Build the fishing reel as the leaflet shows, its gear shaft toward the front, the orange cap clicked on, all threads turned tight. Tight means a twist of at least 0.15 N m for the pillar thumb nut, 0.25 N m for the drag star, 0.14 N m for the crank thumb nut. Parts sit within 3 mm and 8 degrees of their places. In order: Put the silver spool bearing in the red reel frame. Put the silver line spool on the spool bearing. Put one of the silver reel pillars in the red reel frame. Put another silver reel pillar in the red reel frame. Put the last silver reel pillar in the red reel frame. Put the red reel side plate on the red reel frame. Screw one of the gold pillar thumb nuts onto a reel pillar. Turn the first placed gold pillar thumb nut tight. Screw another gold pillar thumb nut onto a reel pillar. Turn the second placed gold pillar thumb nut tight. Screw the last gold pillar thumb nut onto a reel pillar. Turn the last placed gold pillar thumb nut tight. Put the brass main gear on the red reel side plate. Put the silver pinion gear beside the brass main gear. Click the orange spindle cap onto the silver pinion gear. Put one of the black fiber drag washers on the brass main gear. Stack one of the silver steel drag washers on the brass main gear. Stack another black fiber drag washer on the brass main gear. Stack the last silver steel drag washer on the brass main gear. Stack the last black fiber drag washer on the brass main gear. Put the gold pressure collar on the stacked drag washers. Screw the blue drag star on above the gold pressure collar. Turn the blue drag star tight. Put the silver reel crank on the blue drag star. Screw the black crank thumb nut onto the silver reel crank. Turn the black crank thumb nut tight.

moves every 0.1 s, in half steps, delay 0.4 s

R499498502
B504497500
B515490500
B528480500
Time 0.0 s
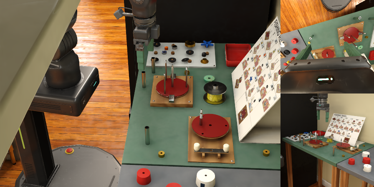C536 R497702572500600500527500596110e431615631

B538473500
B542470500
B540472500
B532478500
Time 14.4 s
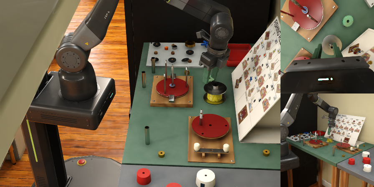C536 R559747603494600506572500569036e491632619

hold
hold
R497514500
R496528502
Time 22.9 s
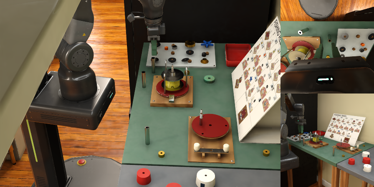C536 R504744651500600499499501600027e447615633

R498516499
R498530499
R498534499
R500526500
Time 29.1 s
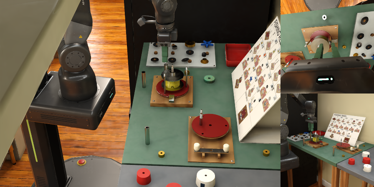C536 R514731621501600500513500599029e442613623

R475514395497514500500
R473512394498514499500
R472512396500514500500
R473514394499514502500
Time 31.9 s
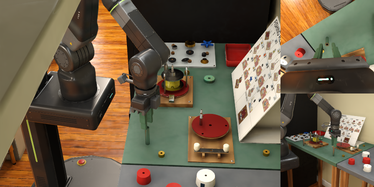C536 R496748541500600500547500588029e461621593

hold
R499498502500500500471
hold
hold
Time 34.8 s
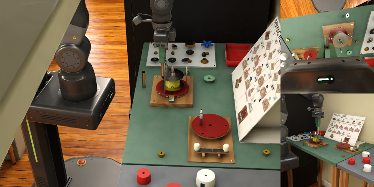C536 R512720601500600500512500599014e436613621

hold
hold
R500500497
hold
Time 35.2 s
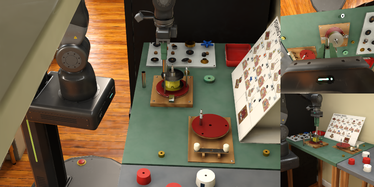C536 R513720603500600500511500599014e437613621

hold
R500500500
hold
R500502500
R498506499
R497512500
R499518502
R500522500
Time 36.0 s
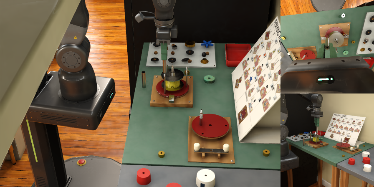C536 R514720603500600500511500599014e437613621

R498534499
R498548499
R500556500
R500558500
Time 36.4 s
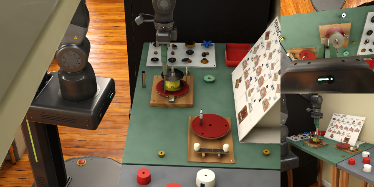C536 R513724603500600500511500599014e439613621

R500558500
R497556500
R499542502
R499526502
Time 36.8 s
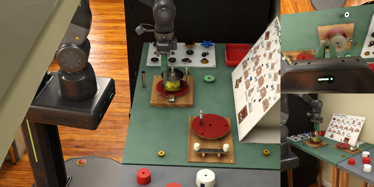C536 R514735603500600500511500599014e448614621

R500512500
R498504499
hold
hold
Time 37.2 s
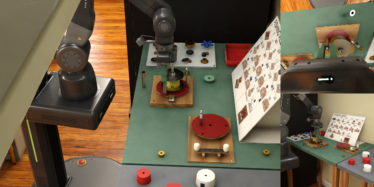C536 R513744603500600500511500599014e455616621

R498500499500500500510
R498500499500500500507
hold
hold
hold
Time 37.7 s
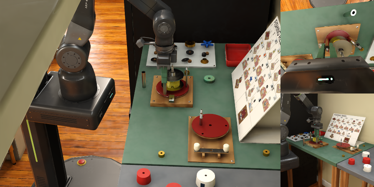C536 R513745603500600500511500599014e456616620

hold
hold
hold
R477488499500492500508
R452480500500484500500
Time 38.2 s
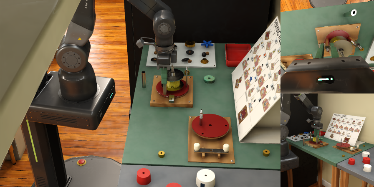C536 R513745603500600500511500599021e456616620

R427484516500474500500
R419496538500466500500
R435504571500466500500
R461508593500470500500
R479512591500474500500
R487516569502478501500
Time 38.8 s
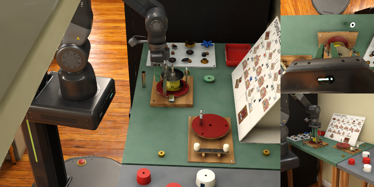C536 R502742605500600500496500600028e442613621

R495510536502488501500
R499504513
hold
R500500500
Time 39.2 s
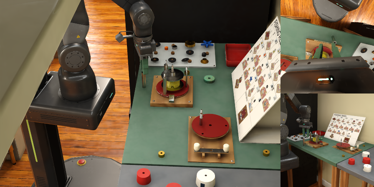C536 R494744622501600499475501597029e437613624

R500502500
R500514500
R499528502
R499532502
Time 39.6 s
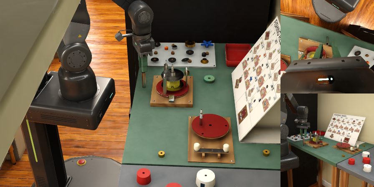C536 R494745625500600499472501596029e438613624

R500526500501498498500
R498514499
R498504499500500500500
hold
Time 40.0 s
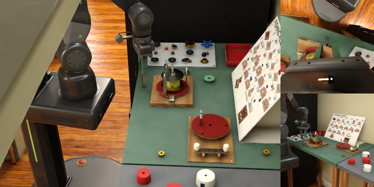C536 R493749626500600500472500596029e444614626

R500500500
R500500500500500500471
hold
hold
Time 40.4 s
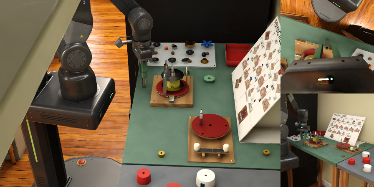C536 R493752626500600500471500596029e446614627

hold
hold
hold
hold
hold
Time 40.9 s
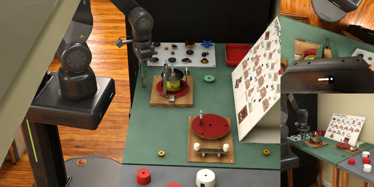C536 R494752626500600500471500596013e446614627

R500476500
R503450497
R511424494500502500500
R524410491500506500500
R539408489500512500500
R551414484500518500500
R564422479500522500500
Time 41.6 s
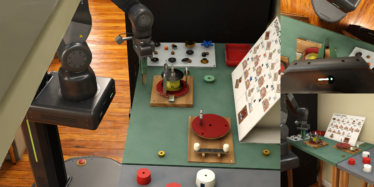C536 R494745625500600500471500596013e436613623

R572428475500522500500
R582444473499522502500
R587462470499524502500
R593488470500524500500
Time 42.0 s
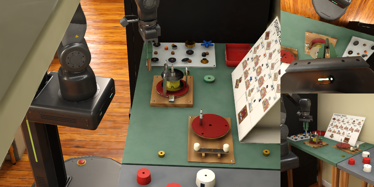C536 R503726623500600500481500598013e429613621

R590510470498520499500
R575524475498516499500
R553526482500514497500
R525516490
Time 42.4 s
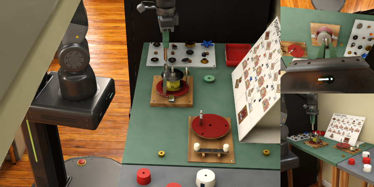C536 R520715617499600500498500600013e442613623

R505504497
R497498500500500500500
hold
hold
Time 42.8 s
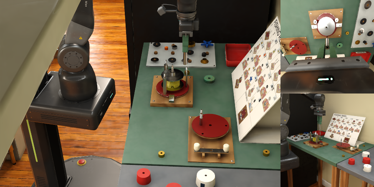C536 R535720613500600500510500600013e455616623

R497506500
R496512502
R497518500503500500500
R499522502
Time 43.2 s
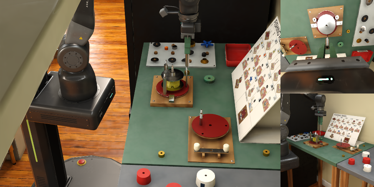C536 R535720612500600500510500599013e455616623

R498534499500500500500
R497546500
R497556500
R497558500
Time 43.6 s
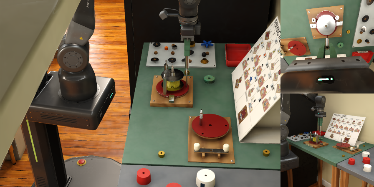C536 R535724613500600501510499599013e457616623

R498558499
R498554499
R500542500
R497526500
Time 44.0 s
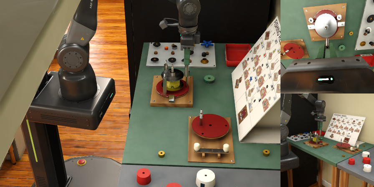C536 R535735613500600501510499599013e464618624

R497510500
hold
hold
R498500499500500500510
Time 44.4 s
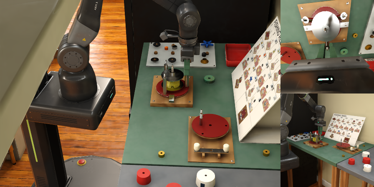C536 R535745613500600501510499599013e470621624

R497500500500500500508
hold
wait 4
R500498500
hold
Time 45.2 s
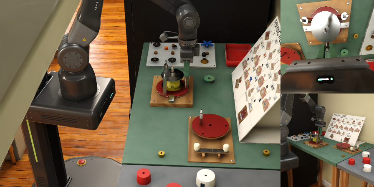C536 R535745613500600501510499599020e470621624

hold
hold
R498472499500500500503
R498446496
R500428482
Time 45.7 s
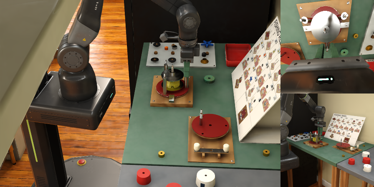C536 R535745613500600501510499599021e470621624

R502432462
R507462429
R511498403
R514516390
R513516389
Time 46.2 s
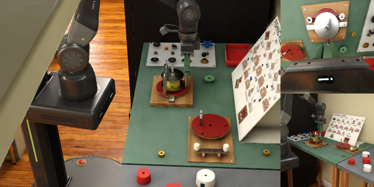C536 R535734610500600501510499600024e463618622

R511516390
R511516390
R511518390
R510518394
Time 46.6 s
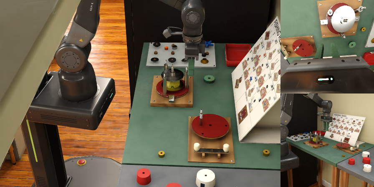C536 R538733590500600501510499599024e469620614

R510520413
R507520437
R502514467
hold
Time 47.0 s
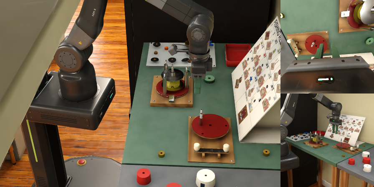C536 R541737567499600501510499599024e477626604

hold
R499498504498500499500
hold
hold
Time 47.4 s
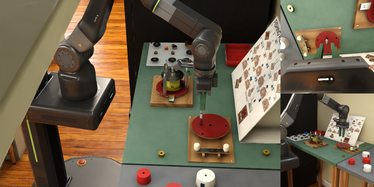C536 R543740555500600501510499599024e481629599

hold
hold
hold
R497496503
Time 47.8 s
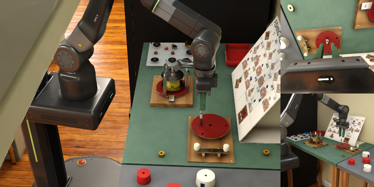C536 R543740555500600500510500599024e481628599

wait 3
R497520500
R497540500
R499556502
R499560502
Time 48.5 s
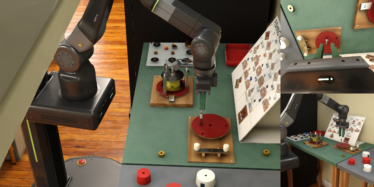C536 R543740555500600500510500599024e480628599

R497552503
R497538500
R499520502
hold
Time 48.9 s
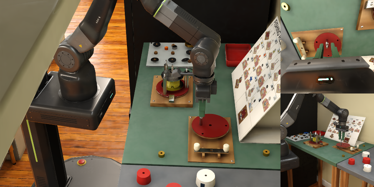C536 R543751555500600500510500599024e486632597

hold
R497498500
hold
hold
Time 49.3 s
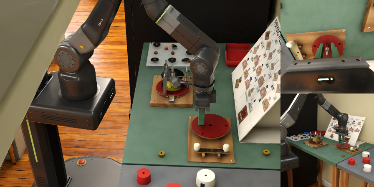C536 R543756555500600500510500599024e488634596

R499498502500500500476
hold
hold
hold
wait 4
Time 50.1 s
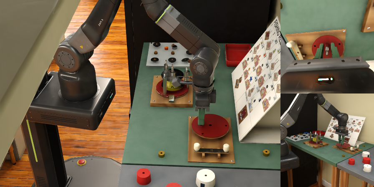C536 R542756555500600500510500599009e488634596

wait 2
R492480512
R486460528
R478440547
R471430560
R466426569
R465428573
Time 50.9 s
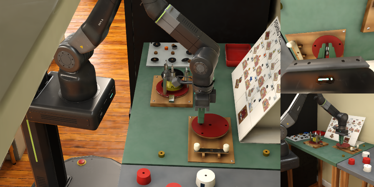C536 R542754557500600500510500599009e485631598

R464434575
R462438576
R461446580
R459456586
